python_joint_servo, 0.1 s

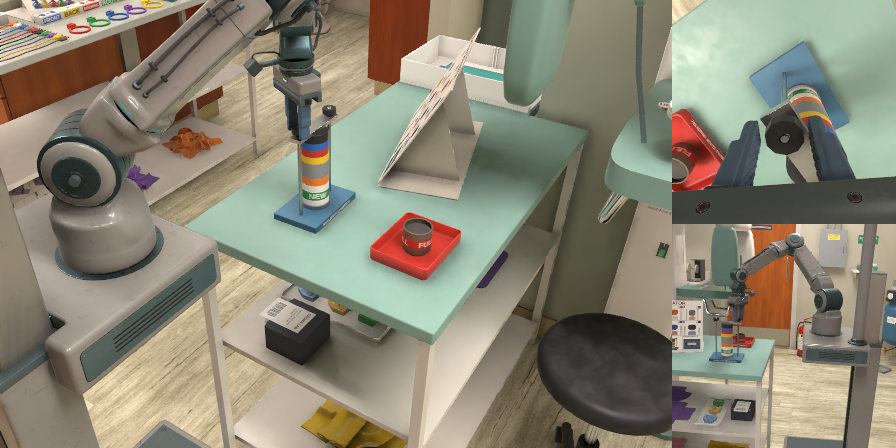R joints 57 47 71 114 -53 60 -115, 511 -45 224, 0 0 -100, 44 90 0, 38. Torso joints 603. Base. Camera -455 -750 820, 69 44 -57, 54 -84 0
arm.servo_j([0.992, 0.827, 1.234, 1.990, -0.933, 1.048, -2.000])
arm.gripper.move(0.038)
torso.move(0.603)
base.move(0.000, 0.000, 0.000)

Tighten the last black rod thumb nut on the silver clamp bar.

arm.servo_j([1.023, 0.904, 1.312, 1.989, -1.007, 1.118, -2.462])
